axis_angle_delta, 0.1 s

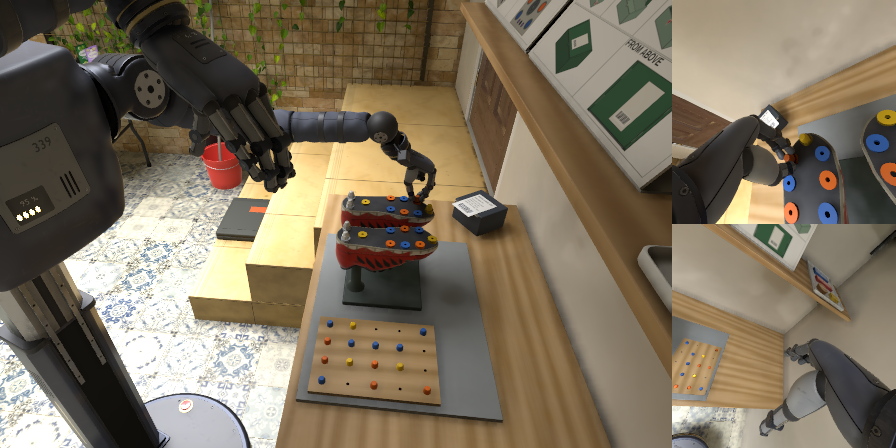R 438 55 613, 0 0 -100, 100 0 0, 96, tips 15 -12 123, 21 106 124, 4 106 125, -13 107 122, -28 104 102. L 492 657 218, 0 0 -100, -77 -64 0, 8, tips 15 -34 125, 24 -57 126, 6 -57 125, -10 -42 58, -22 -42 52. Base. Camera 718 -269 843, -35 71 -61, 89 45 0

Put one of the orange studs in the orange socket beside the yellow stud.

right position: 0.0 0.0 0.0
left position: 0.0 0.0 0.1; gripper: 1.1; thumb: 0.0 0.3 0.0; index: 0.0 -0.2 0.0; middle: 0.0 -0.2 0.0; ring: 0.0 0.0 0.0; little: 0.0 0.0 0.0
base: 0.0 0.0 0.0
